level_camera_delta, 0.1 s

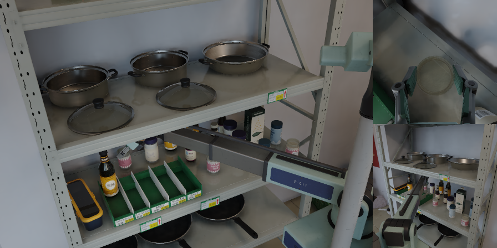R -351 987 1428, -63 74 22, 33 0 94, 61. Base. Camera 1075, -2 51 86, 100 5 0

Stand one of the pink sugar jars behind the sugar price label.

R517477486500502500490
